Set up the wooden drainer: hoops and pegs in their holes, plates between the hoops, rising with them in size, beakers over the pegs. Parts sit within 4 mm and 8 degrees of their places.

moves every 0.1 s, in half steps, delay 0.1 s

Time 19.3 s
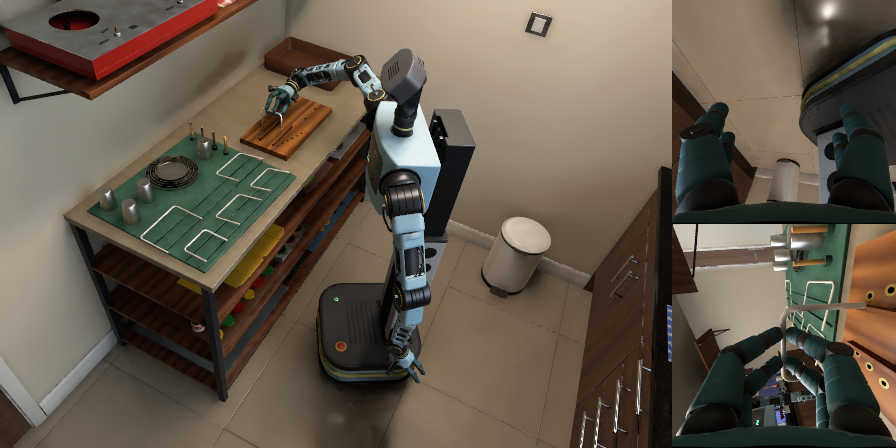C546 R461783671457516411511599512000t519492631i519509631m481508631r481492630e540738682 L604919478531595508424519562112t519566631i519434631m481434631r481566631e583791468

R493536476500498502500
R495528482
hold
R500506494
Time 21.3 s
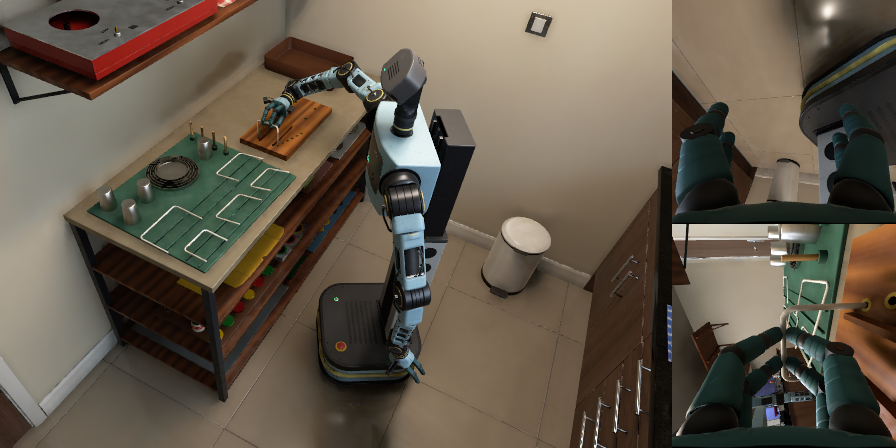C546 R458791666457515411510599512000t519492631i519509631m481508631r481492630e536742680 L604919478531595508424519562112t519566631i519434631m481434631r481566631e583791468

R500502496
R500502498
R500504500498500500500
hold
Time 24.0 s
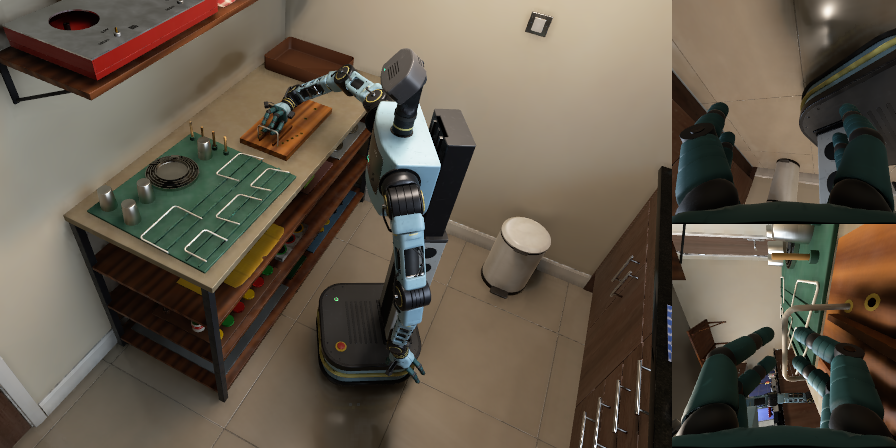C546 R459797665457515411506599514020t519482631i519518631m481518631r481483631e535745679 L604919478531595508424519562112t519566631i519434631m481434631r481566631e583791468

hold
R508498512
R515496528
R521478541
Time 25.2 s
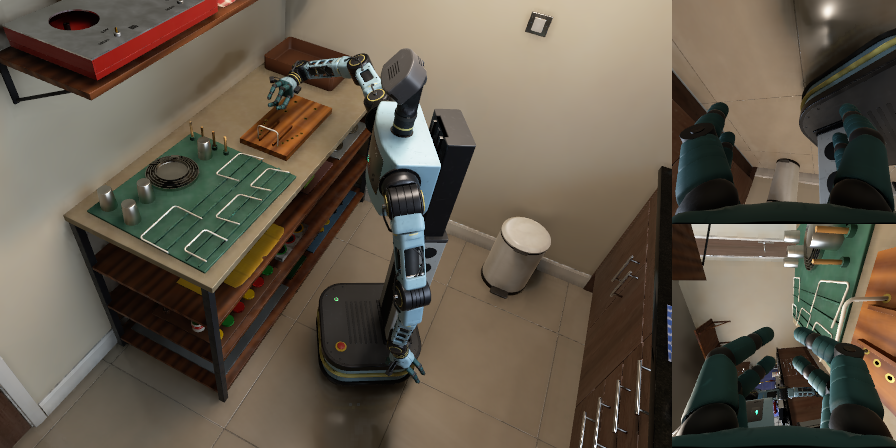C546 R464769675457515411506599514020t519482631i519518631m481518631r481482631e547733684 L604919478531595508424519562112t519566631i519434631m481434631r481566631e583791468

hold
R500488498
hold
hold
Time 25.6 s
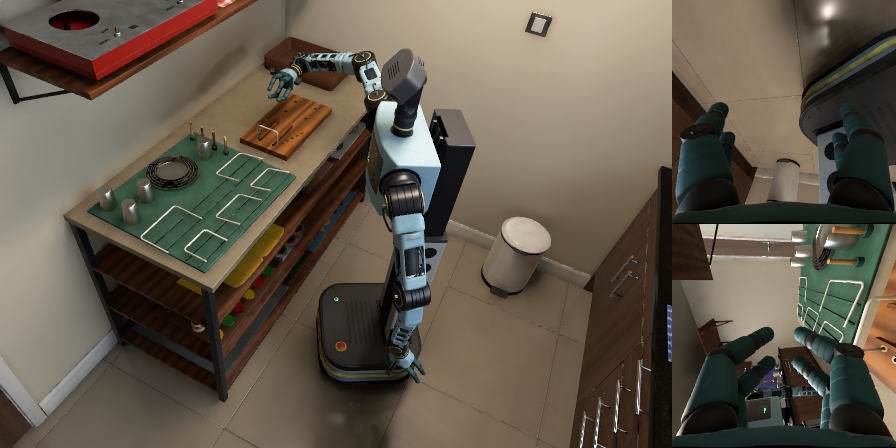C546 R464764675457515411506599514020t519482631i519518631m481518631r481482631e548732684 L604919478531595508424519562112t519566631i519434631m481434631r481566631e583791468

hold
hold
B502499508
B507497522
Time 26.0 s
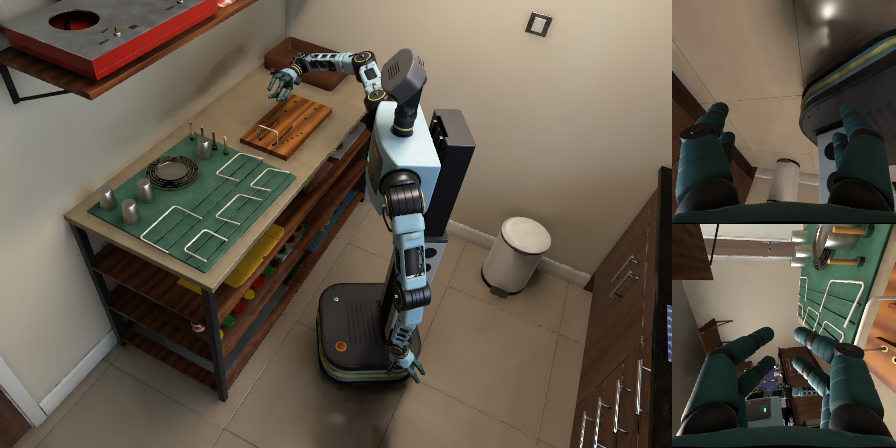C546 R464764675457515411506599514020t519482631i519518631m481518631r481482631e547732684 L604919478531595508424519562112t519566631i519434631m481434631r481566631e583791468

B513495538
B517494552
B520493562
B522492567
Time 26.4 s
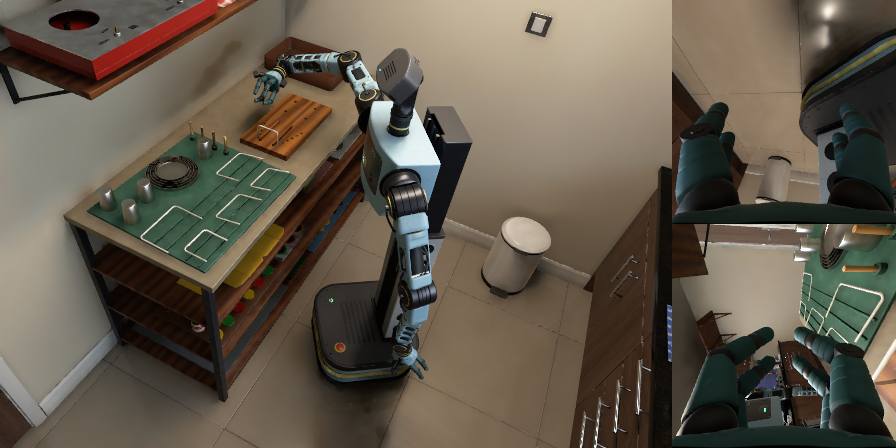C546 R440764658471515405504599514020t519482631i519518631m481518631r481482631e522732679 L609919485529595513415519549112t519566631i519434631m481434631r481566631e590791471

B522492567
B521492564
B518493556
B514495544
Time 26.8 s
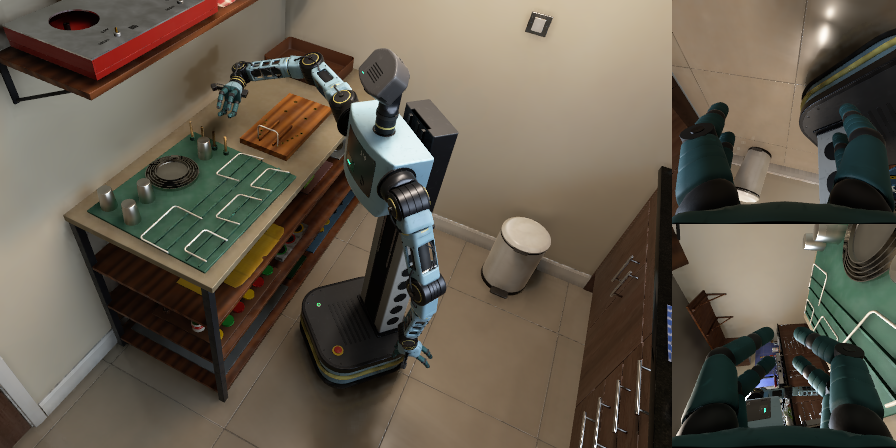C546 R416764634488515402501599515020t519482631i519518631m481518631r481482631e490732668 L612919493526595518408519534112t519566631i519434631m481434631r481566631e597791477

B509497529
B504499513
hold
hold
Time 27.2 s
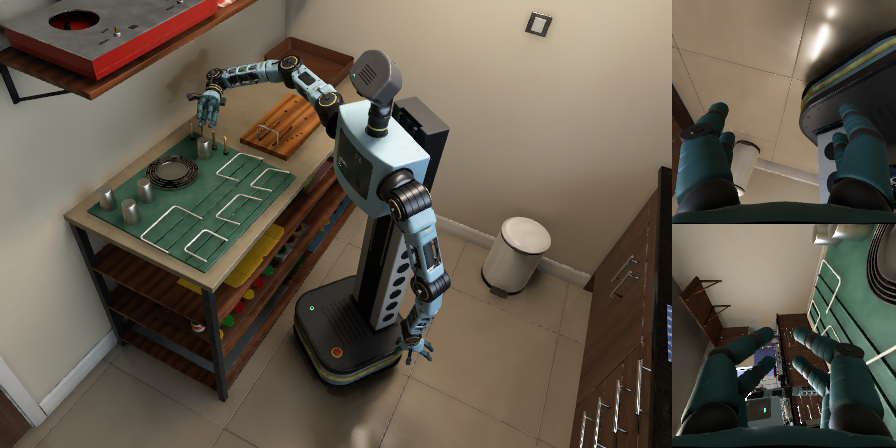C546 R408764622495515401500599515020t519482631i519518631m481518631r481482631e482732664 L614919496525595519406519527112t519566631i519434631m481434631r481566631e599791478

hold
hold
hold
hold
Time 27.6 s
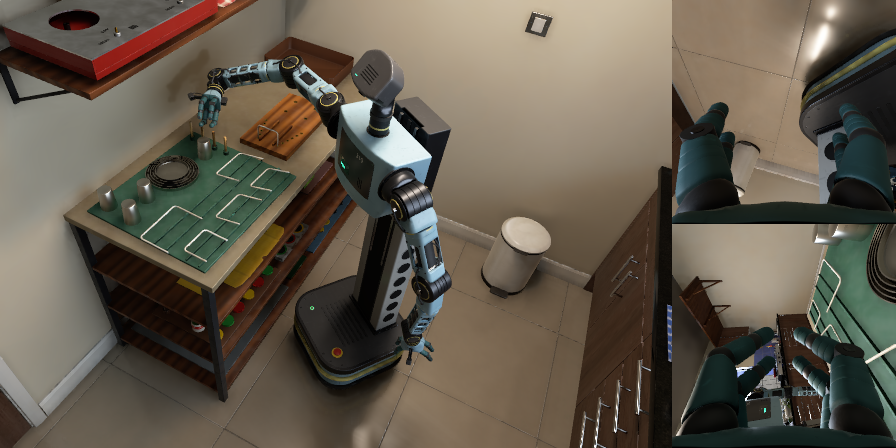C546 R408764623495515401500599515020t519482631i519518631m481518631r481482631e482732664 L614919496525595519406519527112t519566631i519434631m481434631r481566631e599791478

hold
R503506475508494506500t500503500i500497500m500497500r500503500
R504514449517486510500t500504499i500494499m500495499r500505499
R505520423526478514500t500502500i500497500m500497500r500503500
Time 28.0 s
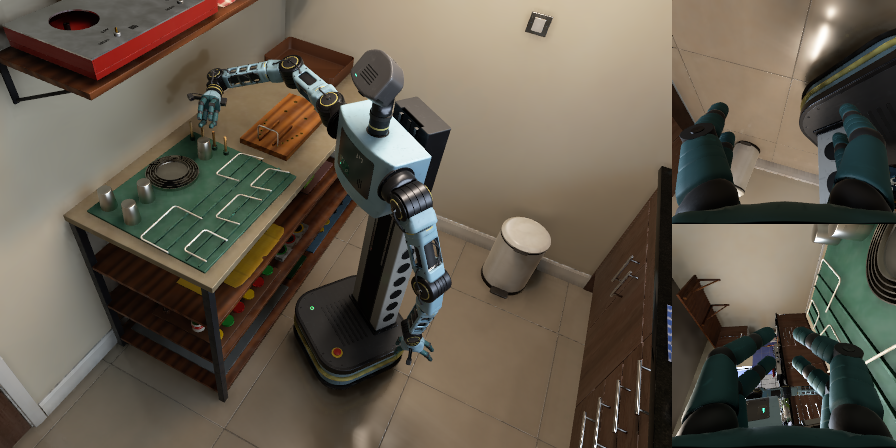C546 R408766618499520402496598520014t519485631i519515631m481515631r481485631e482732663 L614919496525595519406519527112t519566631i519434631m481434631r481566631e599791478

R504524409531474519500t500504499i500493498m500494498r500506498
R504526401535472520500t500500501i500501500m500500501r500500501
R505526399536472521500m500501501r500499501
R505526399536472521500t500499500i500503501
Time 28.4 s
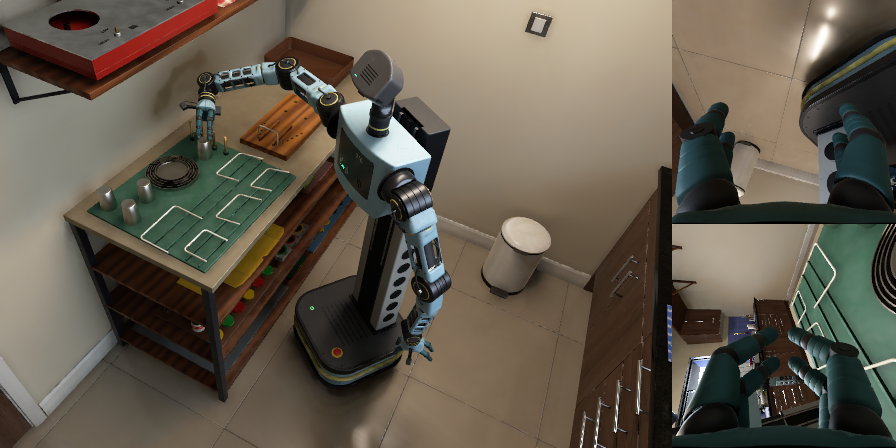C546 R409771602511539409482591537012t519485632i519514631m481514631r481486631e478733660 L614919496525595519406519527112t519566631i519434631m481434631r481566631e599791478

R505526399536470523500
R506528397536470523500m500501500
R506528397536472523500
R507528398536472521500
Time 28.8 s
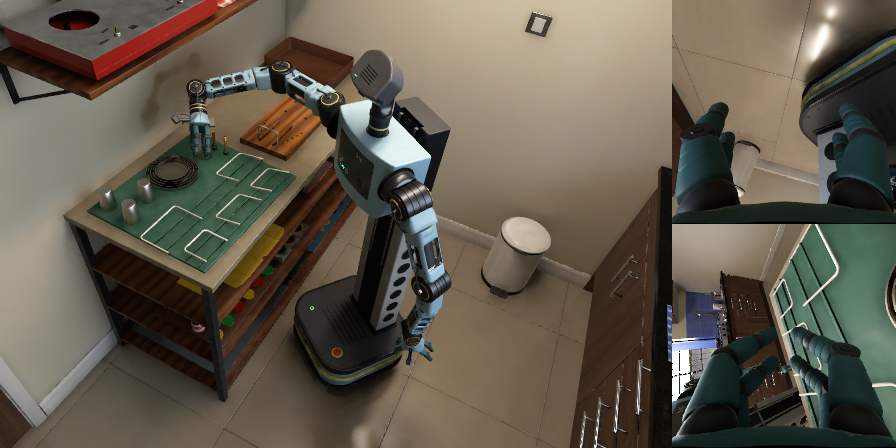C546 R409776588519557420466580549013t519486631i519515631m481515631r481486631e471735655 L614919496525595519406519527112t519566631i519434631m481434631r481566631e599791478

R507526398535472520500
R507528398535472520500e448498436
R508528396535472520500
R508528396536472523500
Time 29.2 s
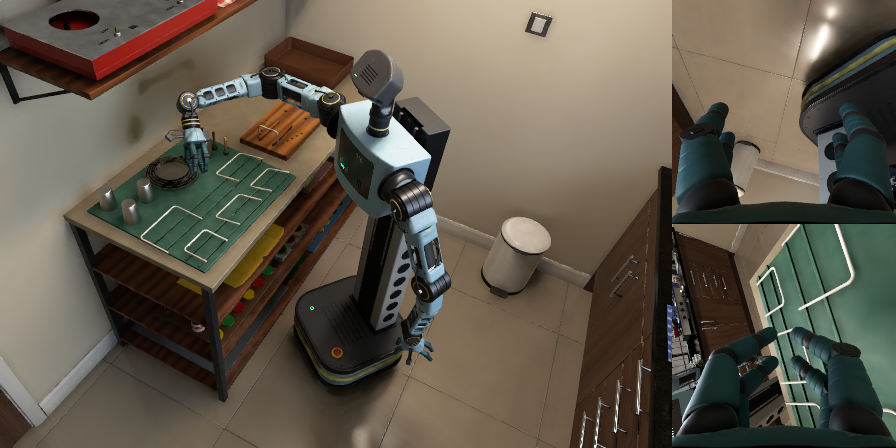C546 R410781571524574437449565556013t519486631i519515631m481515631r481486631e462735645 L614919496525595519406519527112t519566631i519434631m481434631r481566631e599791478

R508528396536470523500
R507528398536470523500
R507528398536472523500
R508528396536472523500
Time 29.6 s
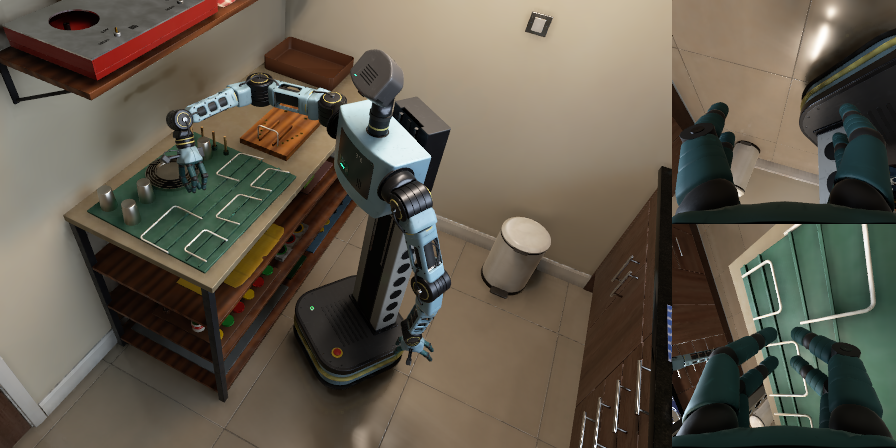C546 R411786554524588458432546557013t519486631i519515631m481515631r481486631e454735629 L614919496525595519406519527112t519566631i519434631m481434631r481566631e599791478

R510528397534472522500
R510528397534472522500
R508530400535472520500
R508536411531474519500
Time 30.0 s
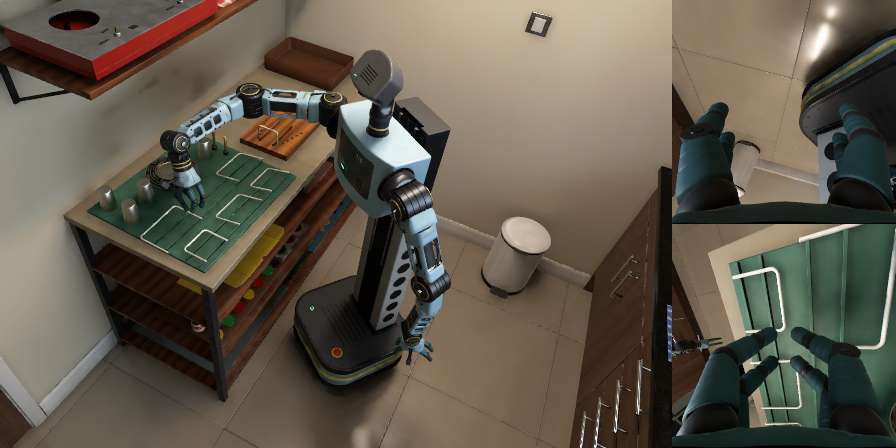C546 R411793536517597483418524551013t519486631i519515631m481515631r481486631e450734608 L614919496525595519406519527112t519566631i519434631m481434631r481566631e599791478

R507544426526478516500
R507546452516486512500
R504542478
R503530495
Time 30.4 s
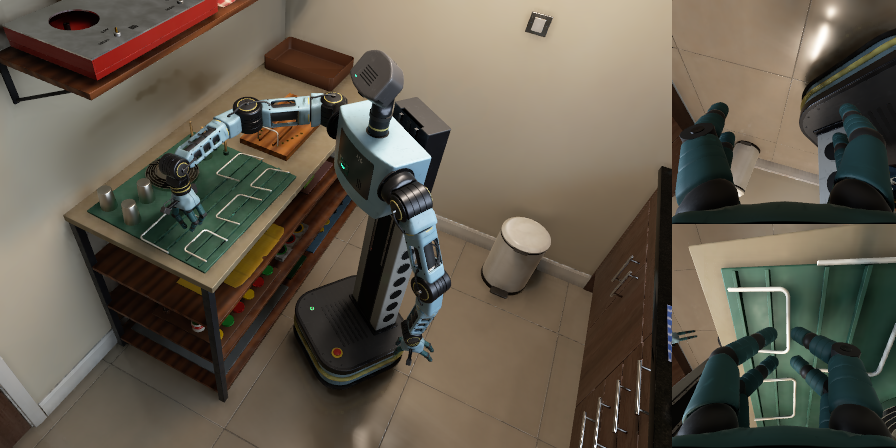C546 R412799528513599494413514547013t519486631i519515631m481515631r481486631e451735592 L614919496525595520406519527112t519566631i519434631m481434631r481566631e599791478

hold
hold
hold
hold
hold
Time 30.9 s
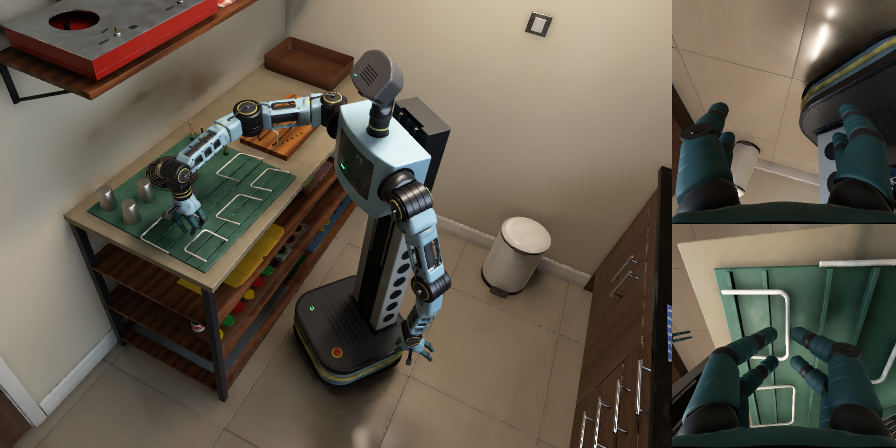C546 R412801528512599494413514546013t519486631i519515631m481515631r481486631e451736592 L614919496525595520406519527112t519566631i519434631m481434631r481566631e599791478

R501498503
R500498504
hold
R502498505
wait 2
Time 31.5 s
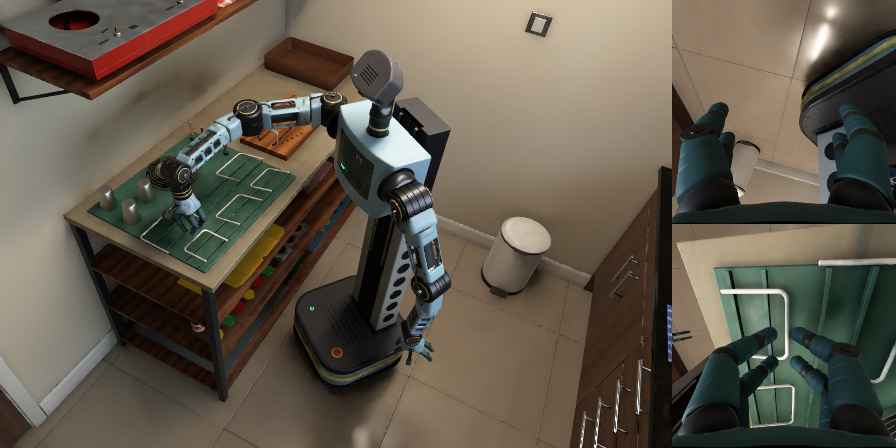C546 R412801528512599494413514546013t519486631i519515631m481515631r481486631e451736592 L614919496525595520406519527112t519566631i519434631m481434631r481566631e599791478

hold
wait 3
R503524497
R505548494
R504562495
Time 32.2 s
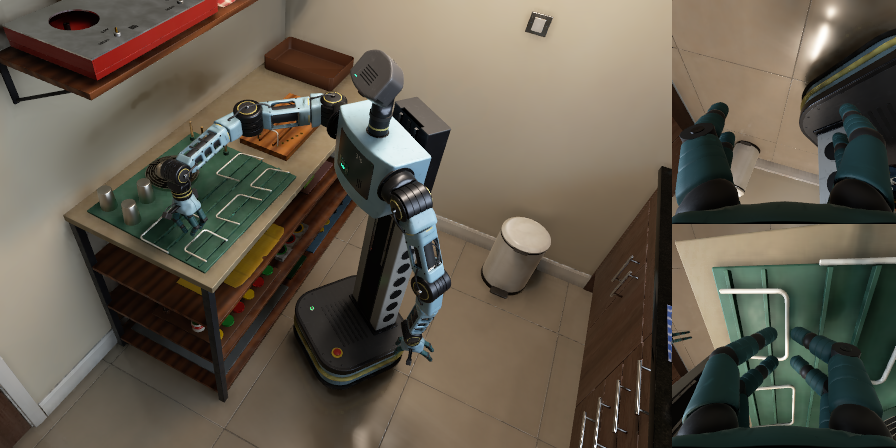C546 R412804528512599494413514546013t519486631i519515631m481515631r481486631e451738591 L614919496525595519406519527112t519566631i519434631m481434631r481566631e599791478

R503560497
R502546501
R502530501
R501516503
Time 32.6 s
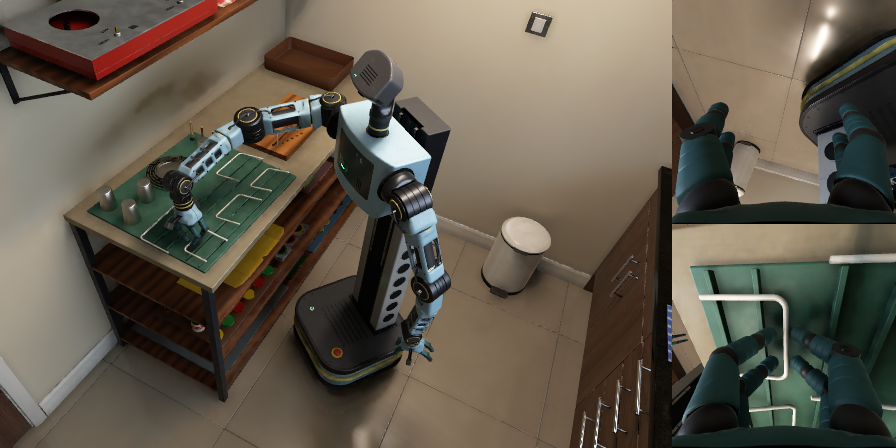C546 R412813527512599494413514546013t519486631i519515631m481515631r481486631e452742589 L614919496525595520406519527112t519566631i519434631m481434631r481566631e599791478

hold
hold
hold
R502498501t500504500i500495500m500495500r500505500
R502496501
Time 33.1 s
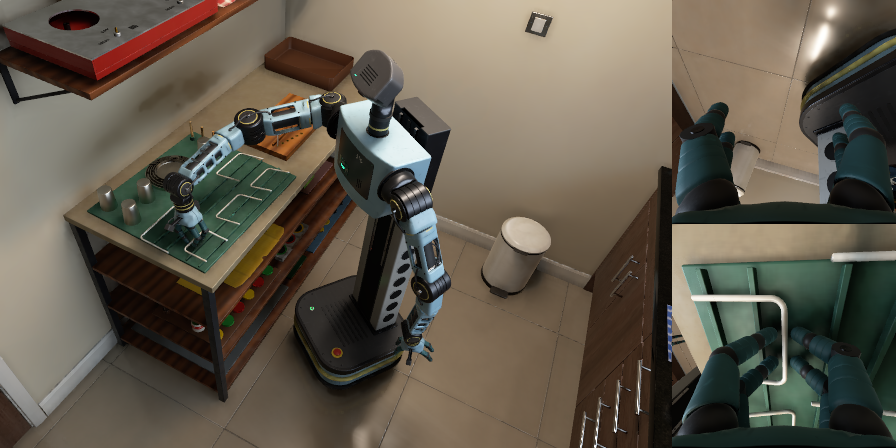C546 R412814527512599494413514546009t519488631i519513631m481513631r481488631e452742589 L614919496525595520406519527112t519566631i519434631m481434631r481566631e599791478

Rt500504500i500495500m500495500r500505500
Rt500504500i500495500m500494500r500505500
Rt500504500i500495500m500494500r500506500
Rt500501499i500496498m500496498r500504498
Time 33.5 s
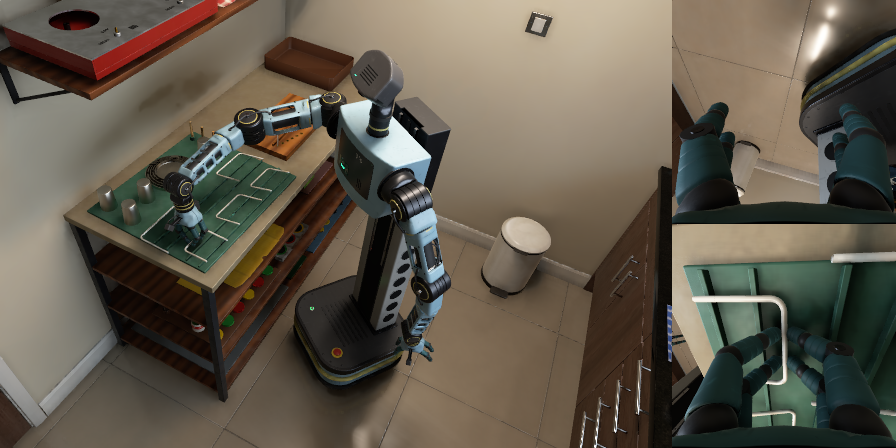C546 R412813527512599494413514546003t519491631i519510632m481510632r481491632e452742589 L614919496525595520406519527112t519566631i519434631m481434631r481566631e599791478

R501496503t500505497i500490495m500490495r500511495
R501492503t500510495i500483491m500483491r500517491
R501486503t500511495i500483491m500482490r500518490
R502480501i500484492
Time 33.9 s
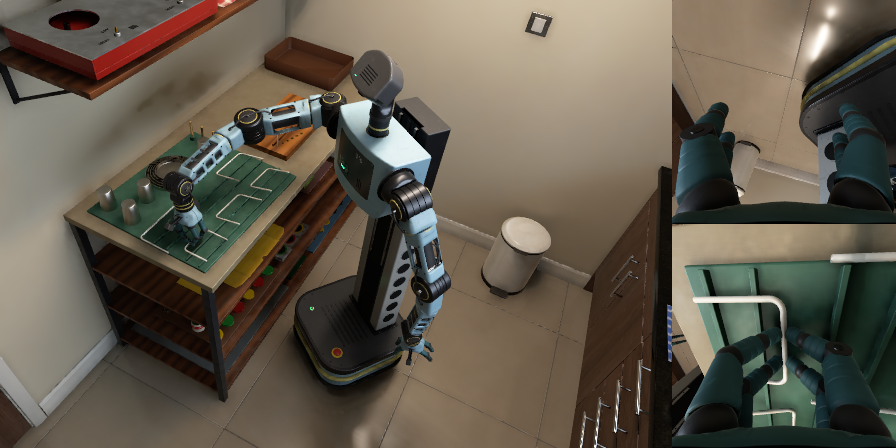C546 R412812527512599494413514546001t519491630i519508631m481508631r481492631e452742589 L614919496525595520406519527112t519566631i519434631m481434631r481566631e599791478

R504472502m500483491
R504468502
R501468503
R501472503
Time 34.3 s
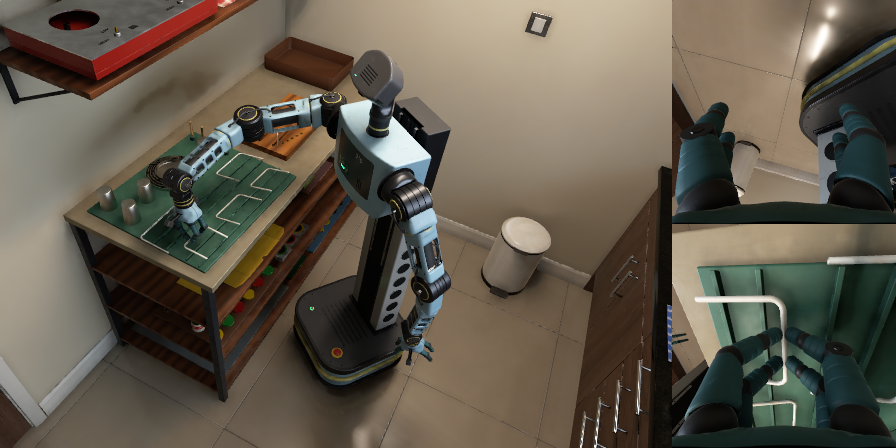C546 R412807527512599494413514546001t519491630i519508631m481508631r481492631e452739590 L614919496525595520406519527112t519566631i519434631m481434631r481566631e599791478

R502480501
hold
hold
hold
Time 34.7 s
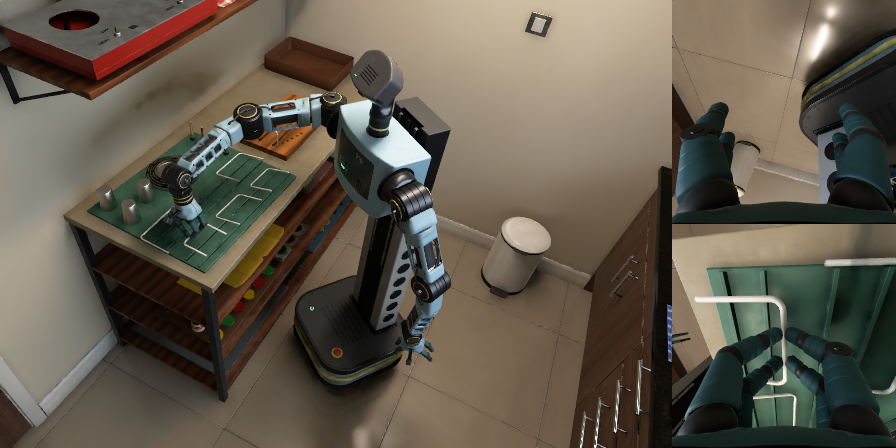C546 R412806527512599494413514546001t519491630i519508631m481508631r481492631e451738591 L614919496525595520406519527112t519566631i519434631m481434631r481566631e599791478

R501498503
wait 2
R501470503
R502440501
R502408501
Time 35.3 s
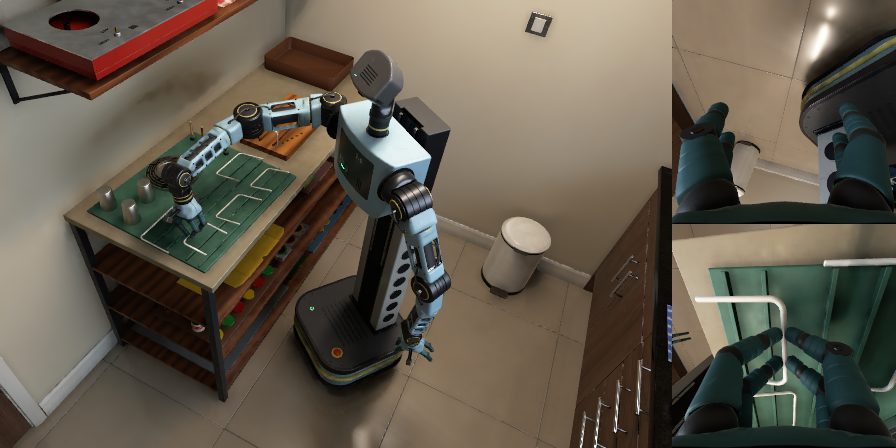C546 R412800527512599494412514546001t519491630i519508631m481508631r481492631e451737591 L614919496525595520406519527112t519566631i519434631m481434631r481566631e599791478

R501390503e499446506
R501378503
R502378501
R504396502
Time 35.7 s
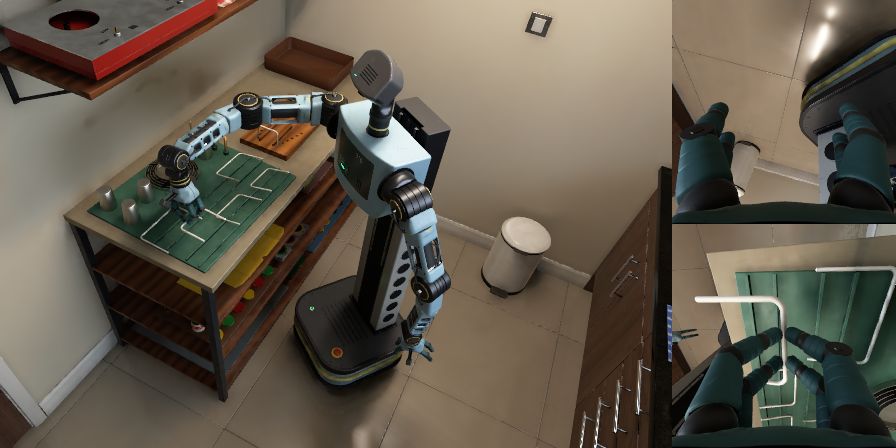C546 R412783527512599493412514546001t519491630i519508631m481508631r481492631e451728593 L614919496525595520406519527112t519566631i519434631m481434631r481566631e598791479

R504420502
R501450503
hold
hold
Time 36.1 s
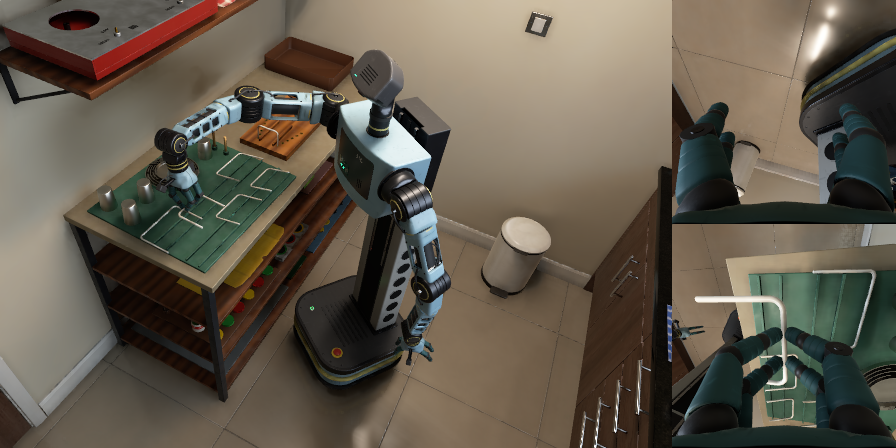C546 R412773527512599494413514546001t519491630i519508631m481508631r481492631e451723592 L614919496525595520406519527112t519566631i519434631m481434631r481566631e598791479

hold
hold
hold
B496497500
B488492500
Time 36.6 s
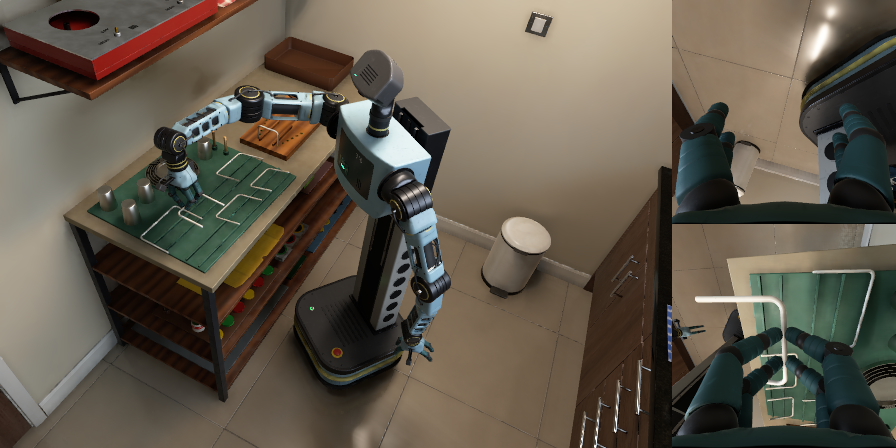C546 R412773528512599494413514546001t519491630i519508631m481508631r481492631e451723593 L614919497525595520406519527112t519566631i519434631m481434631r481566631e599791479

B479485500
B472479500
R507496510 B465474501
B458470501
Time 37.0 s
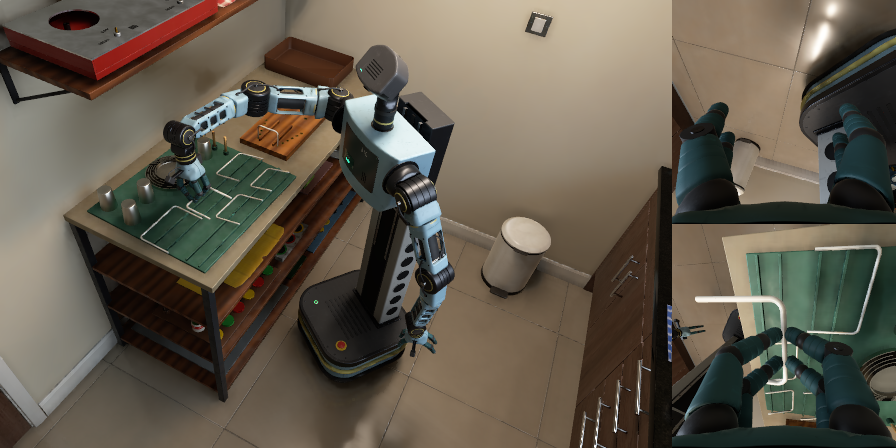C546 R419772541512599494412514546001t519491630i519508631m481508631r481492631e458723606 L621919509525595520406519527112t519566631i519434631m481434631r481566631e605791492

B453466500
B450464500
B447462501
B446461501
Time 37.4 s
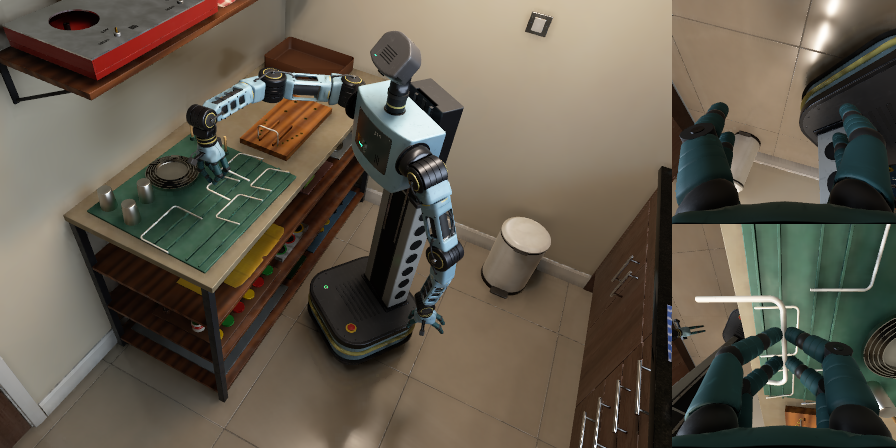C546 R431773564512599494412514546001t519491630i519508631m481508631r481492631e469723630 L632919534525595520406519527112t519566631i519434631m481434631r481566631e617791516

B446460501
B448462500
B450464500
B454467500
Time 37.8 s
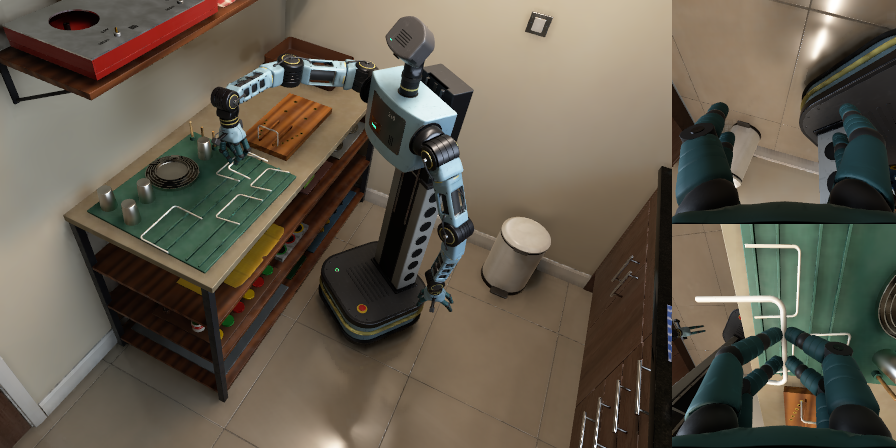C546 R443773590512599494412514546001t519491630i519508631m481508631r481492631e482723655 L645919559525595519406519527112t519566631i519434631m481434631r481566631e630791542

B460470501
B466475501
B473481500
B481486500
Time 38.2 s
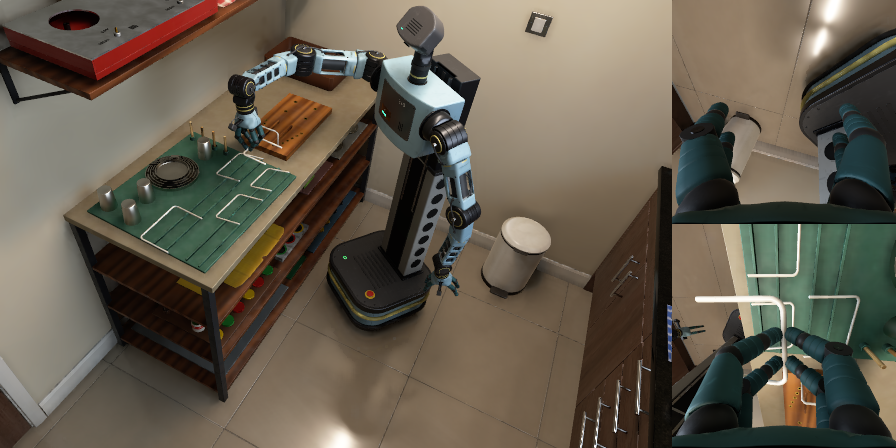C546 R452772607512599493412514546001t519491630i519508631m481508631r481492631e490723672 L653919577525595519406519527112t519566631i519434631m481434631r481566631e638791559

B489492500
hold
hold
hold
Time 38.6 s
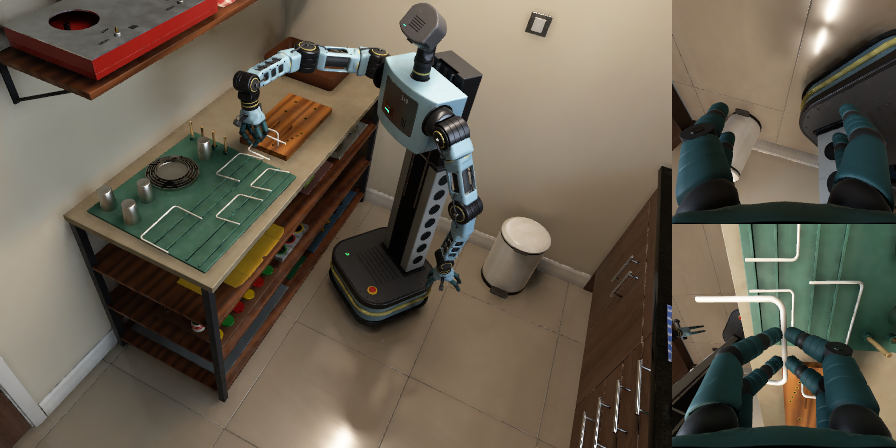C546 R453773610512599494412514546001t519491630i519508631m481508631r481492631e492723675 L655919580525595520406519527112t519566631i519434631m481434631r481566631e640791562

hold
hold
hold
hold
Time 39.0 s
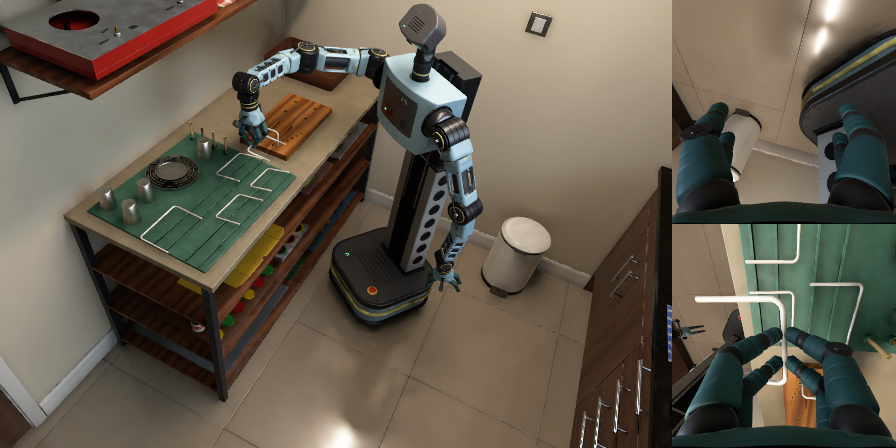C546 R453772610512599494412514546001t519491630i519508631m481508631r481492631e492723675 L655919580525595520406519527112t519566631i519434631m481434631r481566631e640791562

hold
R509490504497506492500
R516478508494512484500
R525466512489520475500
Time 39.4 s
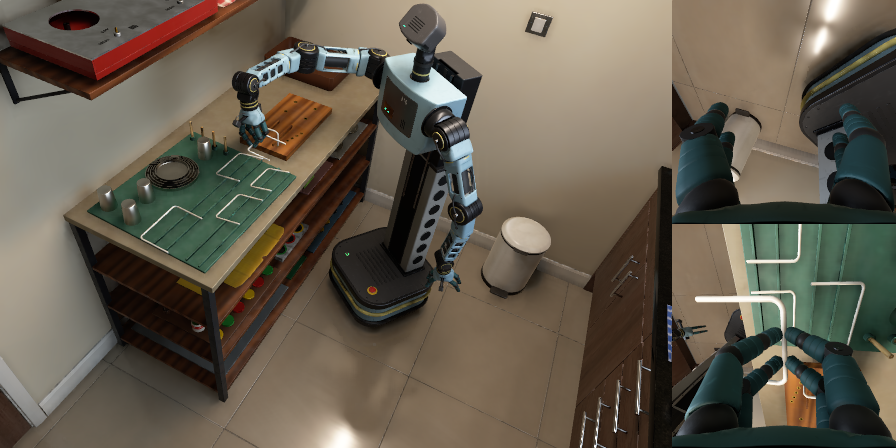C546 R454771610515598492414517548001t519491630i519508631m481508631r481492631e491723676 L655919580525595520406519527112t519566631i519434631m481434631r481566631e640791562

R533460515488526470500
R536460517487530465500
R536462517488530464500
R535468519489530462500
